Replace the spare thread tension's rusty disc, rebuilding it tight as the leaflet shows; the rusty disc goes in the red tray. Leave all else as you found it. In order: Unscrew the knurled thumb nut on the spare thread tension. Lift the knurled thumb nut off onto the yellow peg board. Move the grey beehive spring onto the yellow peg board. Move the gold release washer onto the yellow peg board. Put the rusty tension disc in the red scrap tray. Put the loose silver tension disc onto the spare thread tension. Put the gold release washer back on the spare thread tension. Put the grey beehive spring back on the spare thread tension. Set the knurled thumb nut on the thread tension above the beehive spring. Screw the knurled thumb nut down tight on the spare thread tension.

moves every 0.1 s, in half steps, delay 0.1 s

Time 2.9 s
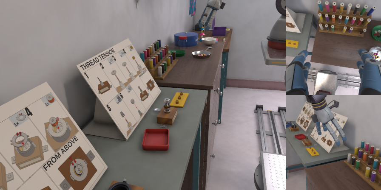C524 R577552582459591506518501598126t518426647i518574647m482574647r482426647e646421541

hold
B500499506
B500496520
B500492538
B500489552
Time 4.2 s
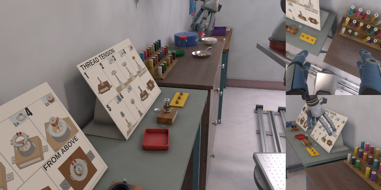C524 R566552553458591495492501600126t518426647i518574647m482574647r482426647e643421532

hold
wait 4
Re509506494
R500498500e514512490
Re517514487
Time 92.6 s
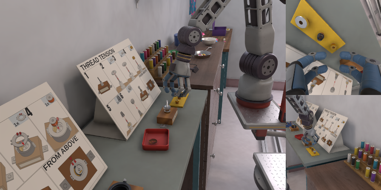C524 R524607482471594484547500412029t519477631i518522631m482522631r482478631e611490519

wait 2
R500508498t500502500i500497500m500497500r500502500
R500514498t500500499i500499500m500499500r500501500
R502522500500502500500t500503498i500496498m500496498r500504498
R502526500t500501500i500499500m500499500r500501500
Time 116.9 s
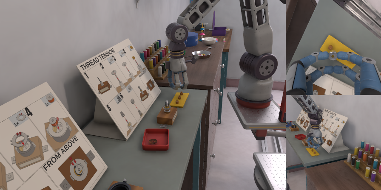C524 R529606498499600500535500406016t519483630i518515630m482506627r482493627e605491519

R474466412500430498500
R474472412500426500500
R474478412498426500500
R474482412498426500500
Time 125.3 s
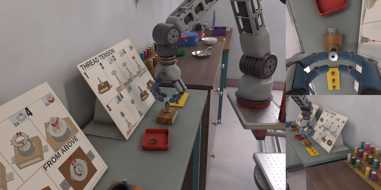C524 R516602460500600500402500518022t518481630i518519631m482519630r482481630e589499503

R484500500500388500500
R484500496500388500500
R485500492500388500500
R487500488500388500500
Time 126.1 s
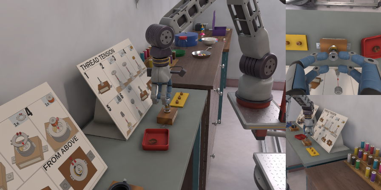C524 R511602456500600500491500400022t518481630i518519631m482519630r482481630e585502500

R502500482500390500500
R506500485500388500500
R510500487498388500500
R513500490498388498500
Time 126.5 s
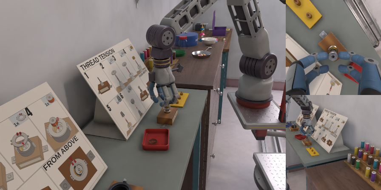C524 R512602453500600500568500426022t518481630i518519631m482519630r482481630e585502498

R515500490500388500500
R515500494500388500500
R516500498500390500500
R512500499500410500500
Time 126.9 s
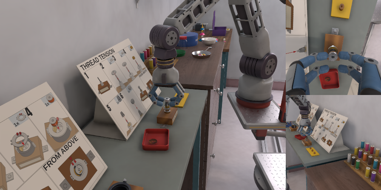C524 R515602451500600500600500500022t518481630i518519631m482519630r482481630e587501498

R510498499500440500500
R506500501500468500500
R502500500500486500500
hold
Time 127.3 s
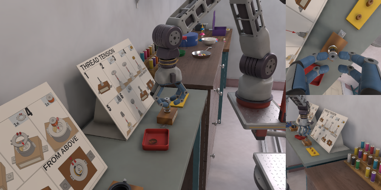C524 R517602451500600500595500530022t518481630i518519631m482519630r482481630e588501499

R500500500
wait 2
Rt500502500i500498499m500499500r500502500
R498500500500506500500t500505500i500495499m500496500r500505500
R496500500500516500500
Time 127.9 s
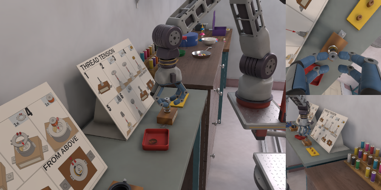C524 R517602451500600500596500529019t518482631i518518630m482518630r482483630e588501499

R496500500500532500500t500499500i500500501m500496500r500504500
R492500501500566500500t500501499i500497498m500499499r500502499
R486502502500596500500t500504497i500492496m500495497r500505497
R483502504500610500500t500509495i500488493m500491494r500509494
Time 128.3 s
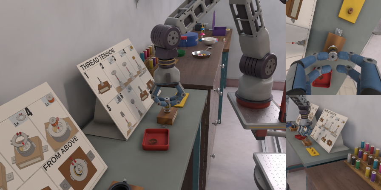C524 R515602451500600500599500483018t518483630i518517630m482514629r482487629e586501498

R483500506500612500500i500488494m500491495r500509495
R485500510500612500500t500509496i500487494m500493497r500507497
R488498513500614500500
R492498515502614500500m500497500
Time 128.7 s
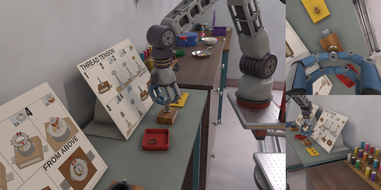C524 R512602453500600500553500415016t518484630i518516630m482507626r482494626e585502499

R494500515502612500500
R498500516500612500500
R502500516500614500500t501507497i500489496m500499500r500501500
R504500517502614500500t501506497i500490496m500500501r500500501
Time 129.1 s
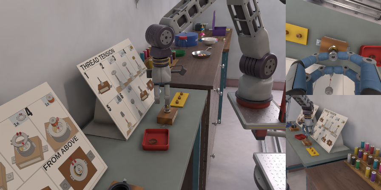C524 R511602457500600500472500404016t518484630i518516630m482507626r482494626e585501500

R508500515502612500500i500491497m500501501r500499501
R510500513500612500500t500505498i500492497m500502501r500498501
R513500510500614500500t500504498i500493497m500503501r500498501
R515500506500614500500i500494497r500498501
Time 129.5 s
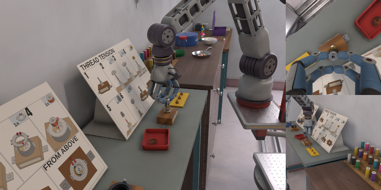C524 R513602459500600500410500457017t519484631i518517631m482509628r482492628e587500502

R518500504500612500500t500504498m500502501r500498501
R518500500502612500500r500499500
R517500496502614500500t500505497i500492496m500499499r500501499
R515500494500614500500t500506497i500491496m500498499r500502499
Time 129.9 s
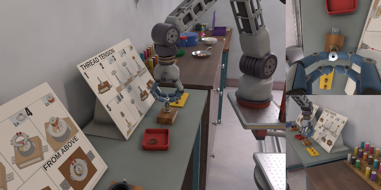C524 R517602460500600500408500539017t519484631i518517631m482510628r482491628e590499503

R513500490500612500500i500490496m500497499r500503499
R512500487500612500500t500507496i500489495m500497498r500503498
R510500485500614500500m500498499r500502499
R506500485500614500500t500506497i500490496m500499500
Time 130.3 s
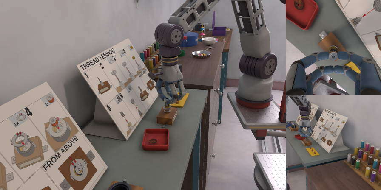C524 R519602457500600500467500595016t519484631i518516630m482508627r482493627e591498502

R502500482500614500500i500491496m500500501r500499500
R498500484502612500500m500501500
R496500485502608500500t499505497i501492496m500501500
R495500487500586500500i501493497r500499501
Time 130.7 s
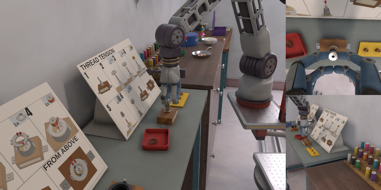C524 R519602453500600500548500588016t519484631i518516631m482508627r482492627e590499500

R495500491500558500500i501493497m500501501
R496500496500530500500i501492496
Ri501492496
hold
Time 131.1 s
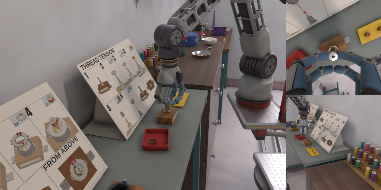C524 R518602452500600500570500572017t518484630i518517631m482509628r482492628e589500500

hold
R502500500500496500500t500503499i500496499
R502500500500490500500t500500501i500499500
R504500502500476500500t500499500i500501500
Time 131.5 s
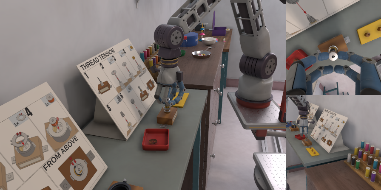C524 R519602452500600500567500574018t518483631i518517631m482509628r482492628e589500500

R505500505500456500500m500501500r500499500
R505500511500426500500t500499499i500501500m500502500r500498500
R504500515500402500500t500499499i500501500m500503500r500497500
R502500516498390500500t500496499i500504499m500504500r500496500
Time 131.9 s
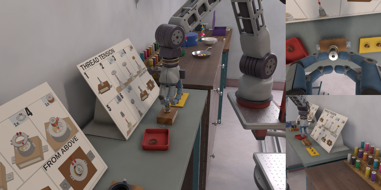C524 R520602454500600500522500597021t518482631i518519631m482511628r482490628e590499501

R500500518498388500500
R496500518500388500500t500499500m500503500r500496500
R492500515500388500500i500499500m500505501r500494501
R488500513500388500500t500502501m500505502r500495502
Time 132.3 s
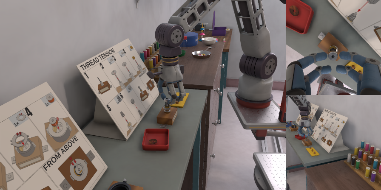C524 R519602458500600500443500582026t518479630i518522630m482515628r482486628e591498502

R487500510500388500500i500497500r500496502
R485500508500388500500
R483500506498388500500m500501501r500498501
R484500502498386500500
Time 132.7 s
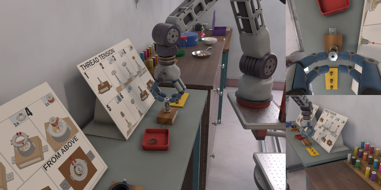C524 R516602460500600500401500512022t518480631i518519630m482518630r482482630e589499503

R484502498500386500500
R485502494500388500500
R485500490500388500500
R487500488500388500500
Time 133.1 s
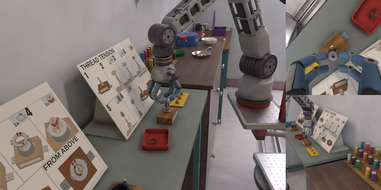C524 R512602459500600500425500434022t518481631i518519630m482519631r482481630e586500502

R490500485500388500500
R494500483500388500500
R498500484500388500500
R502500484500388500500
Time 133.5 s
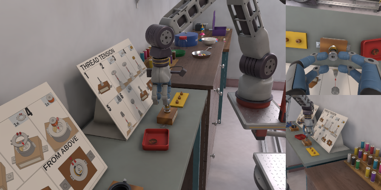C524 R511602456500600500498500400022t518481631i518519630m482519631r482481630e585502500

R504500484500388500500
R508500485498388500500
R510500485498386498500
R513500490500386500500
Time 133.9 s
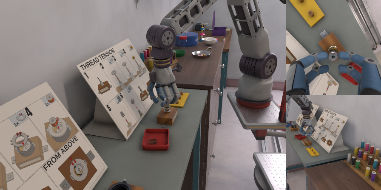C524 R512602452500600500573500432022t518481631i518519630m482519631r482481630e585502498

R515502492500388500500
R517500496500388500500
R514500498500394500500
R512498499500422500500
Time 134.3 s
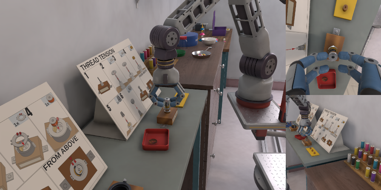C524 R516602451500600500600500508022t518481631i518519630m482519631r482481630e587501498

R508500501500452500500
R504500500498476500500
R502500500500490500500
hold
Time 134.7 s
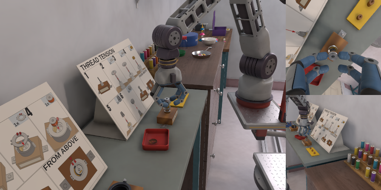C524 R517602451500600500595500531022t518481631i518519630m482519631r482481630e588501499

R500500500500500500500
hold
hold
R500500500500502500500t501504499i500497500m500497500r500503500
R498500500500506500500t501506499i500496500m500495500r500505500
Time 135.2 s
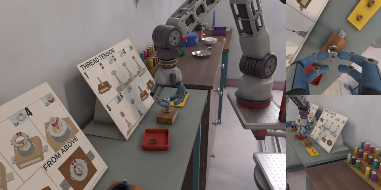C524 R517602451500600500595500531021t518481631i518518630m482518631r482481630e588501499

R496500500500516500500t500505500i500496501m500495500
R496500500500532500500t500500499i500499500m500499500r500501500
R490500501500566500500t500502498i500494497m500496498r500503498
R486502500500596500500t500506496i500490494m500492495r500507495
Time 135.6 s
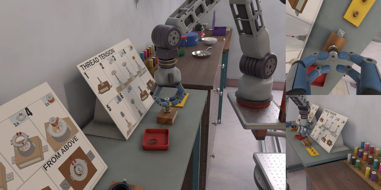C524 R515602451500600500600500504018t519483631i518517631m482514630r482485630e587501498

R483500504500610500500t500508495i500488493m500490493r500510494
R483498508500612500500m500493496
R485500510500612500500t500509496i500487494m500495498r500506498
R488500513502614500500m500497500r500504500
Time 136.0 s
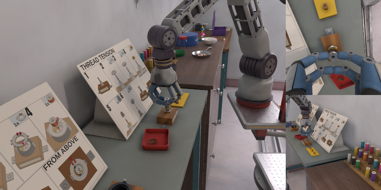C524 R512602452500600500570500429016t519484630i518516630m482506625r482493625e585502498

R492498515502614500500
R494500515500612500500r500503499
R498500518500612500500t500507496i500489495m500498499r500501499
R502500518500614500500t500506497i500490496m500500501r500499500
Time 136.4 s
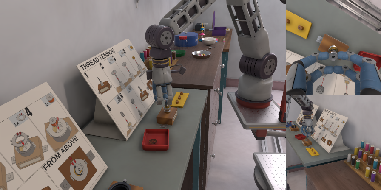C524 R511602456500600500494500400016t519484630i518516630m482506627r482493627e585502500

R506500517500614500500t500505498i500492497m500501501r500498501
R508500515500612500500t500504498m500502501r500498501
R513500512502612500500i500493497m500502501r500498501
R515500510502614500500t500504498m500502501
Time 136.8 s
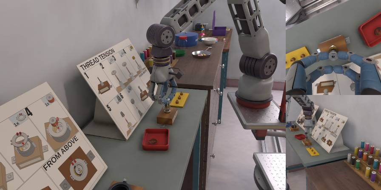C524 R513602459500600500421500438017t519484631i518516631m482508628r482491628e586500502

R515500506500614500500
R518500504500614500500
R518500500500612500500t500505498i500492497m500499500r500501500
R517500496500612500500i500492496m500499499
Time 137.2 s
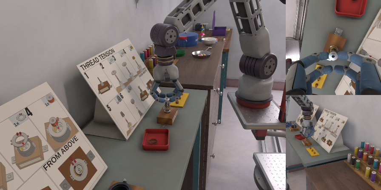C524 R516602460500600500402500518017t519484631i518516631m482509628r482490628e589499503

R515500492500614500500i500491496
R513500490502614500500
R512500487502612500500t500505497i500492496
R508500485500612500500
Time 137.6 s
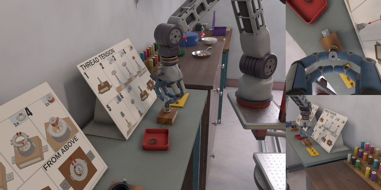C524 R519602458500600500448500585017t519483631i518516631m482508627r482491628e591498502

R504500482500614500500
R502500482500614500500
R498500484500614500500
R494500485500608500500
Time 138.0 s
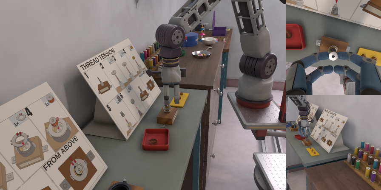C524 R520602454500600500530500595017t519484631i518516631m482508627r482491628e590499501

R493500489502586500500
R495500493500558500500
R498500496500530500500
hold
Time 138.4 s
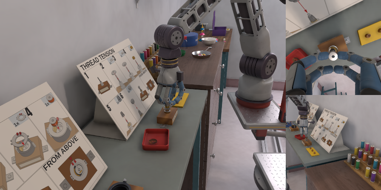C524 R519602452500600500569500572017t519483631i518516630m482508627r482491628e589500500

R500500500i500491496m500499500
Rt500506498
Rt500504498i500493497
R500500500500496500500t500501499i500498499m500501500
R502500500500490500500t500499500i500501500
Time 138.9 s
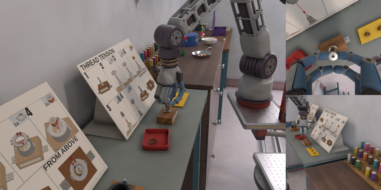C524 R518602452500600500569500572017t519483631i518517631m482507627r482491628e589500499

R502500502500476500500m500502500r500499500
R503500506500456500500t500499500m500502500r500498500
R505500511500426500500t500499500i500501500m500502500
R506500515498402500500t500497499i500503499m500504500r500496500
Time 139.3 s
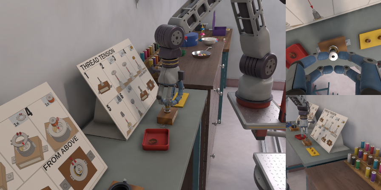C524 R519602454500600500541500591020t519482631i518518631m482509627r482490628e590499500

R502500516498390500500t500496499i500504499
R500500518500388500500t500498500i500503500m500504501r500496501
R496500516500388500500t500500501i500500501m500506502r500495502
R492500515500388500500t500502500i500498500r500495502
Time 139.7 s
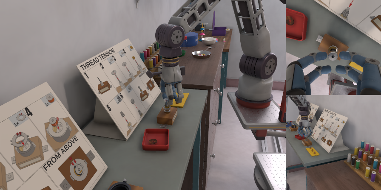C524 R519602457500600500461500592027t519479631i518522631m482514628r482486629e591498502

R488500513500388500500t500502500m500505502r500496502
R487500510500386500500r500497501
R485500508498386500500i500499500
R483500506498388500500
